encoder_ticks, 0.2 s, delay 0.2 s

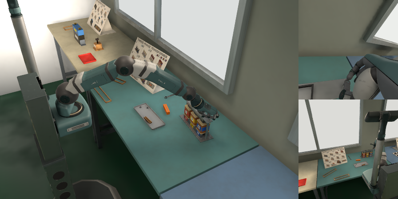R joints 29 56 67 16 24, 734 -342 1008, 21 16 -96, 67 -74 2, 3, tips 18 34 106, 18 59 108, 6 44 68. Torso joints 726. Base. Camera -128 -1201 1994, 39 71 -59, 87 -49 -1
2378,2691,2806,2231,2318,3,18,34,106,18,59,108,6,44,68,726,0,0,2048

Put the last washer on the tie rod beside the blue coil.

2377,2694,2807,2227,2318,0,18,36,105,19,57,106,6,44,68,726,0,0,2048
